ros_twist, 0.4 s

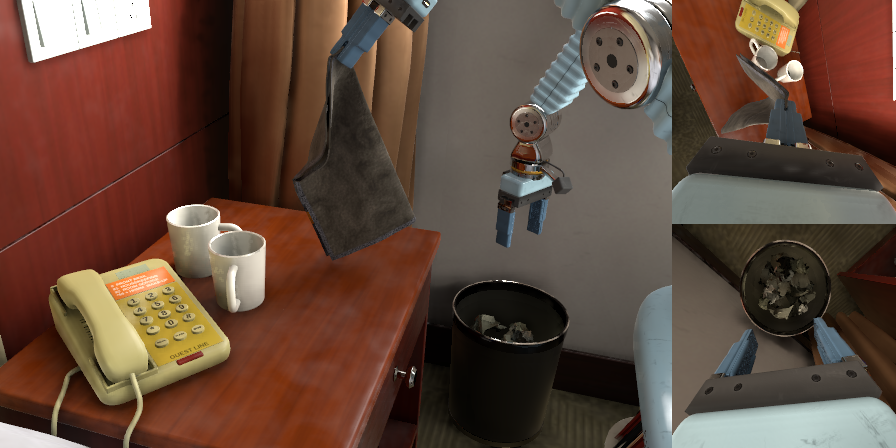R 381 -472 440, 0 -1 -100, 58 82 -1, 80. L 620 -112 830, 54 28 -79, 81 -42 41, 3. Camera 364 702 1007, 28 -85 -44, -95 -32 1

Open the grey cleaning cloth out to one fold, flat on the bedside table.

right_twist: {linear: {x: 0.000, y: 0.000, z: 0.000}, angular: {x: 0.00, y: 0.00, z: 0.00}}
right_gripper: {position: 0.080}
left_twist: {linear: {x: 0.000, y: 0.000, z: 0.000}, angular: {x: 0.00, y: 0.00, z: 0.00}}
left_gripper: {position: 0.001}
